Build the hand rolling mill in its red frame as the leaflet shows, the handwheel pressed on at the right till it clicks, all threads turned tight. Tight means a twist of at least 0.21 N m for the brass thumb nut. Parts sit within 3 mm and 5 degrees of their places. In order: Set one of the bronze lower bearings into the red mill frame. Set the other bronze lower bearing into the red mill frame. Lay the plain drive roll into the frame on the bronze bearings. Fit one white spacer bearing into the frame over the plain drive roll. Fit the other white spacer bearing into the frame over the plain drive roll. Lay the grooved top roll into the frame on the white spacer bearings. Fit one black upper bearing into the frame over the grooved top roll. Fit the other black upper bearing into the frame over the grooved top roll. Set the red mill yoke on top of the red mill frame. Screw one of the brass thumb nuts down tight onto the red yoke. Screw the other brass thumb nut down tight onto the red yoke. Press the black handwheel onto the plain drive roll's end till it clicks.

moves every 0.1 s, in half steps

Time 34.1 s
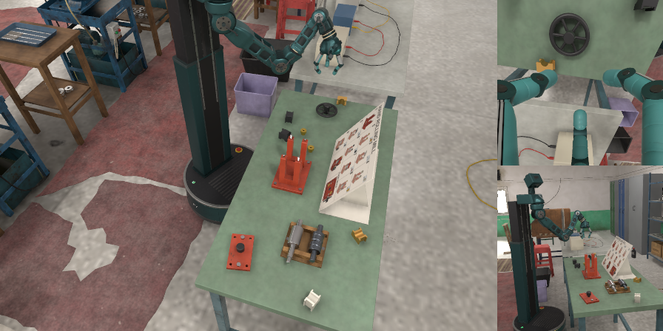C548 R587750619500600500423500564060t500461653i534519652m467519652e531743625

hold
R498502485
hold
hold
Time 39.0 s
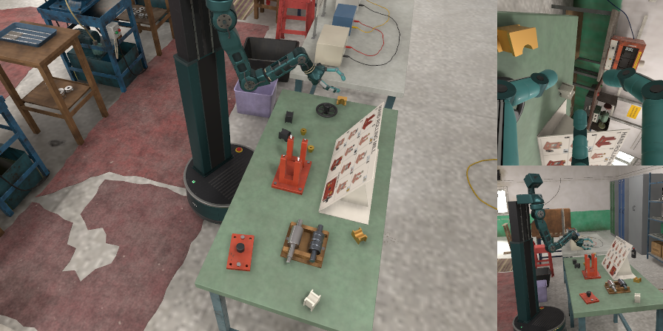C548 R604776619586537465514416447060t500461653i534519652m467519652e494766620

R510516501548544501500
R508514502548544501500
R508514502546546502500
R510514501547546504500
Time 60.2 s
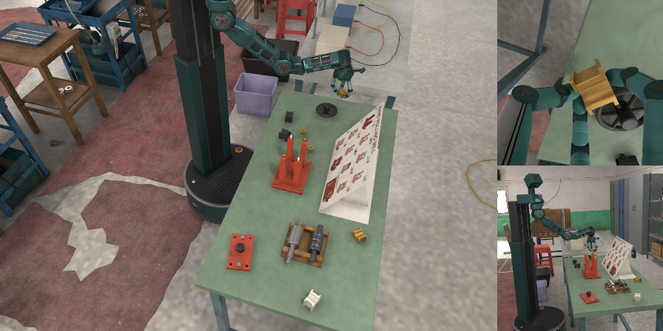C548 R610792631500600500453500412021t500491647i536521652m494504651e534740615

Ri480488494m514493491 B493500537
R495496503i480488494m514493491 B490500550
R494498509i480488494m514493491 B487499562
Ri480488494m514494491 B486499570
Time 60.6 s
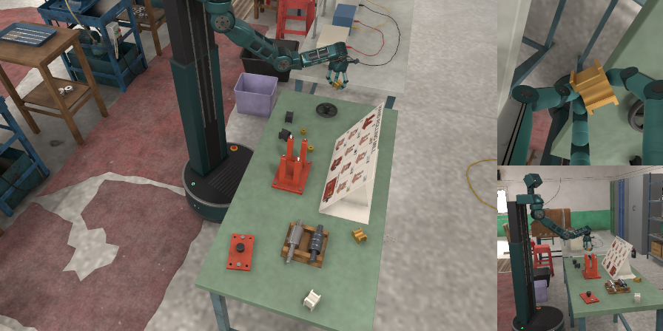C548 R606792652500600502465501406021t500491647i536521652m494504651e533740630

R497500525i480488494m514494491 B485499574
Ri480488494m514494491 B485499575
Ri480488494m514494491 B486499573
R495494489i480488494m514494491 B487499567
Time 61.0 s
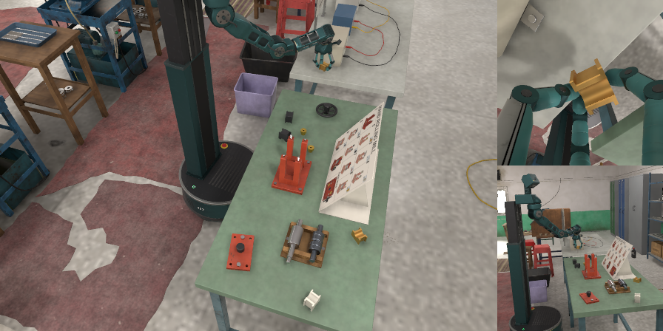C548 R593792692500600500487500401021t500491647i535520652m494504651e526739652

Ri480487494m514494491 B488499558
Ri480487494m514494491 B490499546
R498500501i481487494m514494491 B492499532
Ri481487493m514494491 B495499517
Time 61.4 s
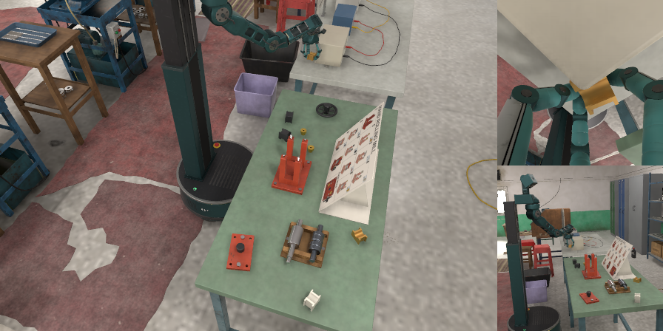C548 R579792714500600500501500400021t500491647i535520652m494504651e520739665

Ri481487493m514494491
R497496492i481487493m514494491
Ri481487493m514494491
Ri481487494m514494491
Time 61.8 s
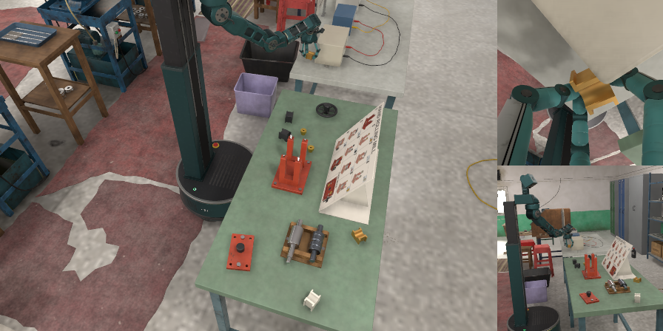C548 R578792714500600500502500400021t500491647i535520652m494504651e519739665

Ri481487494m514494491
R496498500i481487494m514494491
Ri481487493m514494491
Ri481487493m514494491
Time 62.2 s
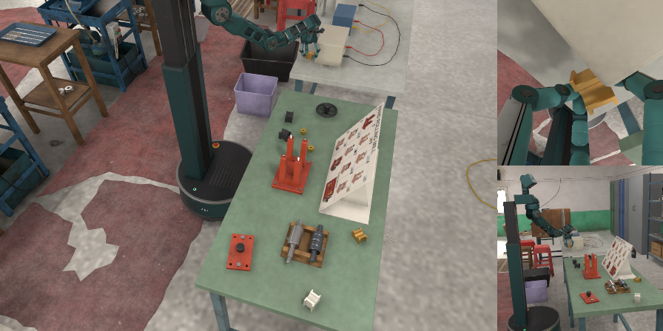C548 R578792714500600500502500400021t500491647i535520652m494504651e519739665

Ri481487493m514495491
Ri481487493m514495491
R499492494500502500500i481487493m514495491 B500500500
R506478480500506500500i481487493m514495491
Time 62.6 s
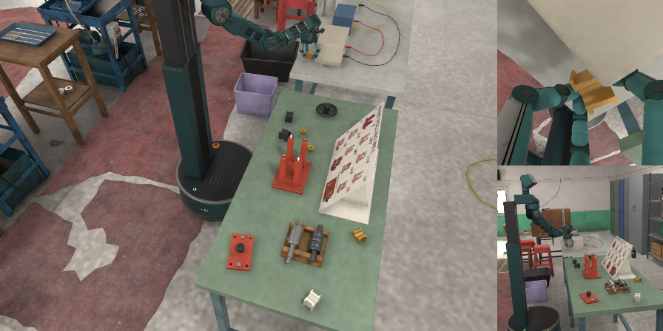C548 R579791714500600500502500400021t500491647i535520652m494504651e519739665

R520468460499510498500i481487493m514495491
R533464440499514498500i481487493m514495491
R540466421500518500500i481487493m514495491
R543466410500520500500i481487493m514495491
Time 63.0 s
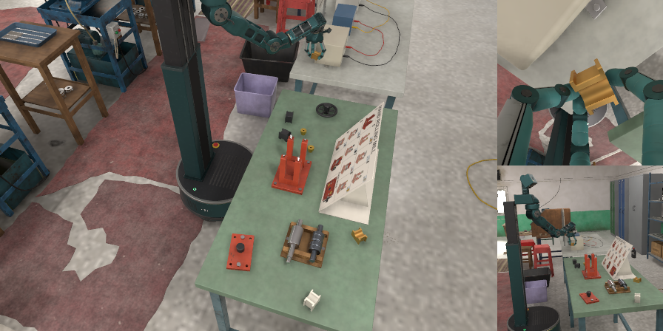C548 R586785702500600500491500400021t500491647i535520652m494504651e522739659

R543470405500520500500i481487493m514495491
R539470403499520498500i481487493m514495491
R532474400499518498500i481487493m514495491
R530474399499520498500i481487493m514495491
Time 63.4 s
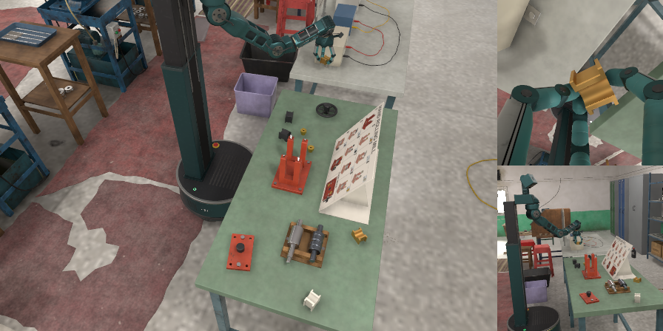C548 R595779681500600500477500403021t500491647i535520652m494504651e526738649

R526476397500520500500i481487493m514495491
R523476396500520500500i481487493m514495491
R517478395500520500500i481486493m514495491
R513476396499520498500i481486493m514495491
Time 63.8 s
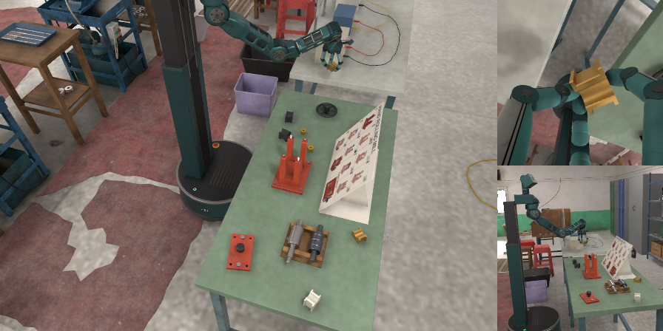C548 R600775662500600501464501407021t500491647i535520652m494504651e529737638

R509476396497520499500i481486493m514495491
R505478394497520499500i481486493m514495491
R500480394500520500500i481486493m514495491
R495480393500520500500i481486493m514495491
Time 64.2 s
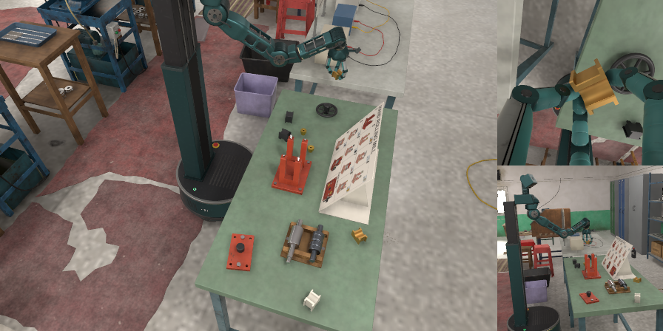C548 R603770636500600500449501414021t500491647i535520652m494504651e530736627

R490480393499520498500i481486493m514495491
R486480394497518499500t500501499i481486493m514495491
R482482396498518501500i481486493m514495491
R478480396500520500500i481486493m514495491
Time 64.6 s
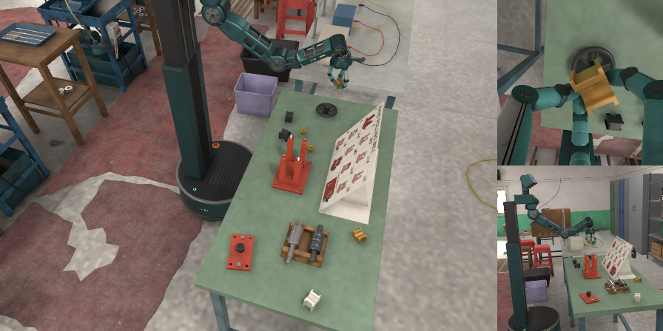C548 R601766613500600500438500422022t500491647i535520652m494504651e529734615

R474482396500520500500i481486493m514495491
R469482397497520499500i481486493m514496491
R465482397497520499500i481486493m514496491
R460484400500520500500i481486494m514496492
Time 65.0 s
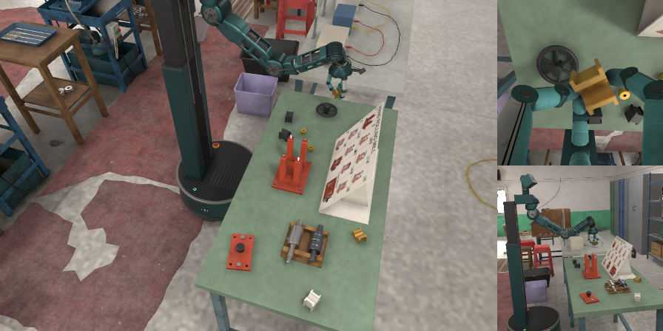C548 R595762591500600500427500432022t500491647i535520652m494504650e526733604

R456484402500520500500i482486494m514496492
R453484405499520498500i482486494m514496492
R448484405497520499500i481486493m514496492
R443486408498520501500i481486493m514496492
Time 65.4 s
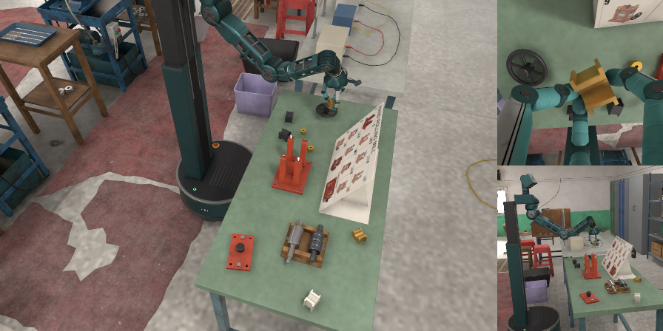C548 R586760569501600500417501444022t500491647i535520652m494504651e520732593

R439486409498520501500i481486493m514496492
R436488412500520500500i481486493m514496492
R433488414500520500500i481485493m514496492
R428490418498520501500i481485493m514496492
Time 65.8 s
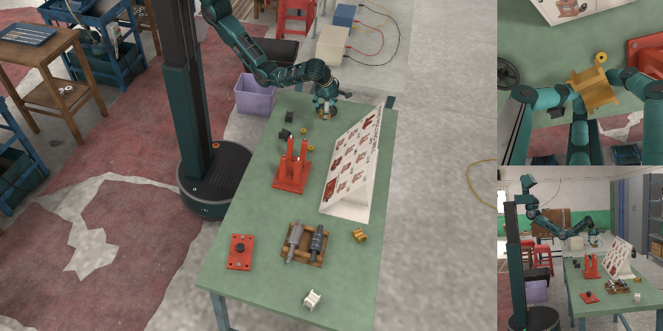C548 R573757550500600500410500457022t500491647i535520652m494504651e513731583

R426492421497520499500i481485493m514496492
R422494424499520498500i481485493m514496492
R423496428500518500500i481485493m514496492
R425500436498516501500i481485493m514496492
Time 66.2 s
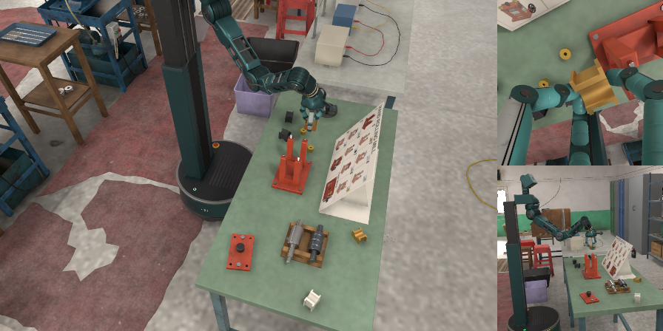C548 R557756533501600500405501470022t500491647i535520652m494504651e504730575

R436506450498516501500i481485493m514496492
R452514468500512500500t501501500i482485493m514496492
R471514483500508500500i482485493m514496492
Ri481485493m514496492
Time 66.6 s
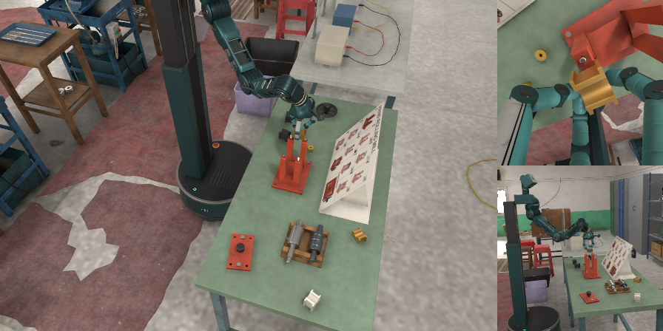C548 R547759525500600500402500479022t500491648i535520652m494504651e498732572

R496500500498500501500i481485493m514496492
Ri481485493m514496492
Ri481485493m514496492
Ri481485493m514496492
R498498504i481485493m514496492
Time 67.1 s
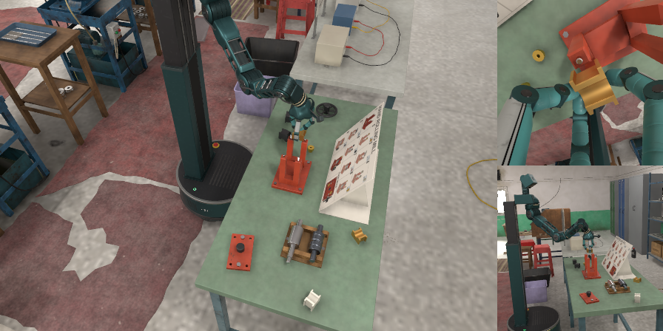C548 R547759524500600500402500479022t500491648i535520652m494504651e498732572

R497498507i481485493m514496492
Ri481485493m514496492
R496498505i481485493m514496492
Ri481485493m514496492
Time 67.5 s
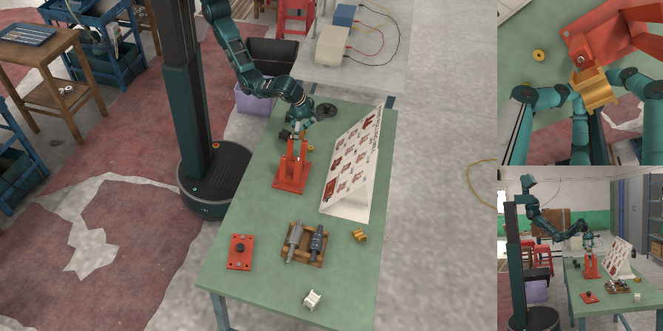C548 R547759525500600499402500479022t500491648i535520652m494504651e498732572

Ri481485493m514496492
Ri483485494m513496493
R498506504496500498500t501499500i485486494m511498494
R496518505493498493500t501498501i486487495m510498495
R494524506492498491500i487488495m509499496
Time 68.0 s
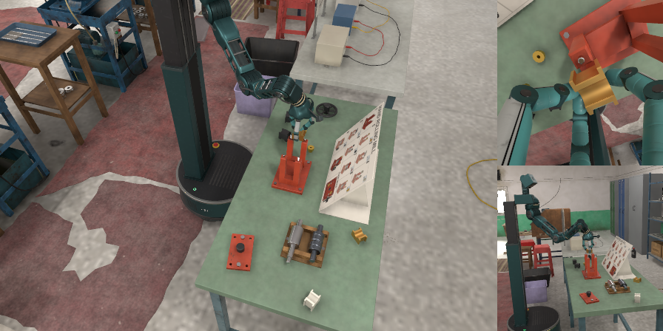C548 R547761525502600497402502478022t500490648i535520652m493504651e497735574

R493524504i487488495m508499496
R495522503i488488495m508499496
R497522502t500499500i488489496m508499496
R497524502499500498500i489489496m507499496
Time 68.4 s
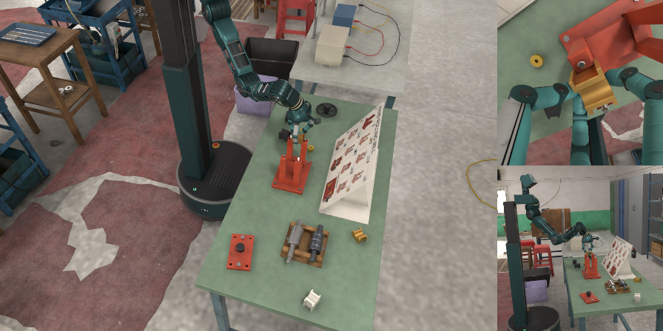C548 R547766525504600495403503478024t500488649i535520652m493504651e495738576

R495522503499500494500i488493497m509495494
R495520503495500489500
R495520503494500483500m508495495
R495522503492500476500
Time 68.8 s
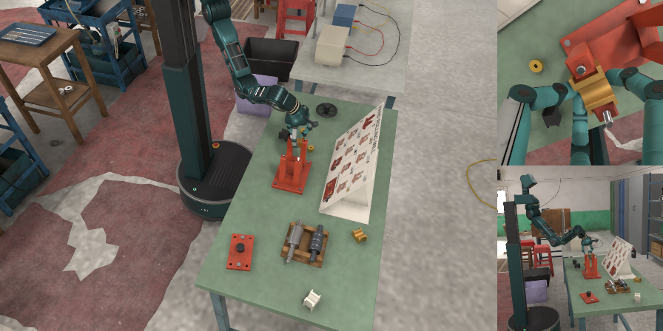C548 R547770525510599493403508478024t500488649i536521652m493504651e492743579

R493526504489500471500
R493528504487500468500
R493526504487500463500
R493526504489500462500
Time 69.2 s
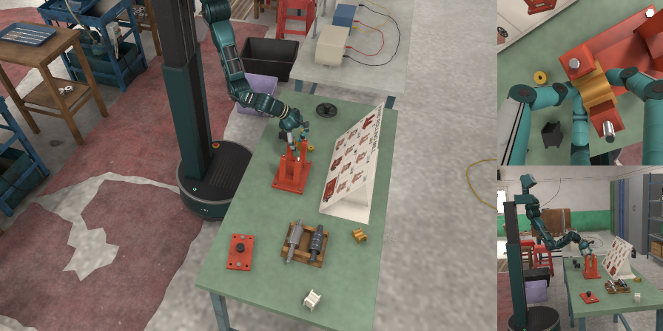C548 R546776525534593485408530476024t500488649i536521652m494504650e483753587

R495526503487500463500
R495528503487500463500
R495528503487500463500
R497534502487498463500
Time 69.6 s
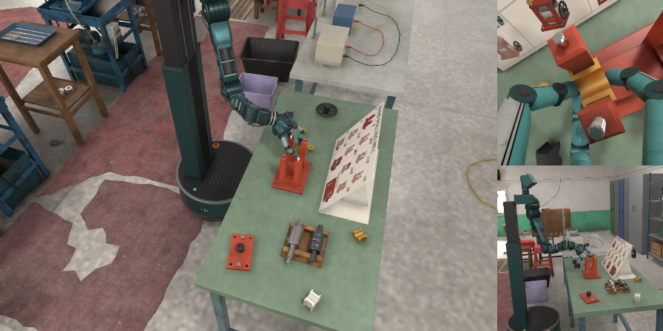C548 R546781526558578477419552473023t500488649i536521652m495503650e475760595

R498536504488498465500
R497538502488500470500
R498538501491500477500
R498536501494500483500
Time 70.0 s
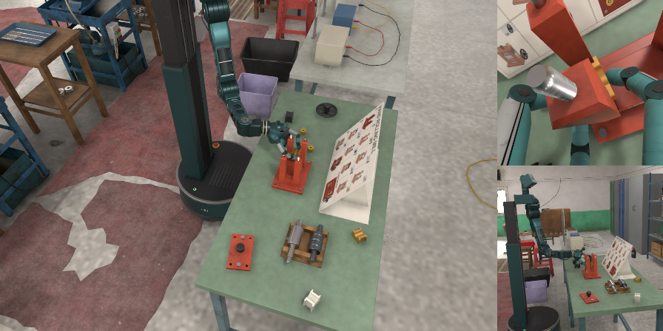C548 R546788526573562471432566468023t500488649i536521652m495503650e472762600

R499532503494500487500
R501522502
hold
R498506501500498500500
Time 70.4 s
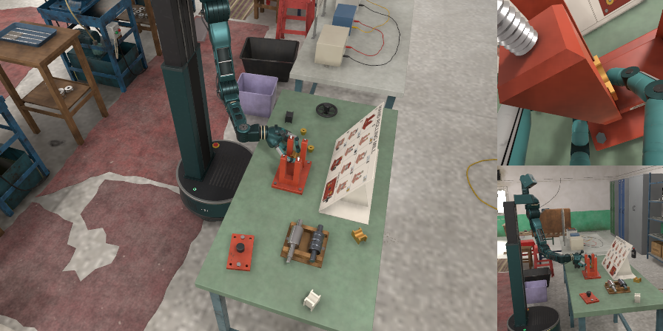C548 R546792526577556470436569466023t500488649i537521652m496502649e471763601

hold
R500504500
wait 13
Rm504498498
Rt500496501i487492498m499501500
Rt500490503i487493499m488507503
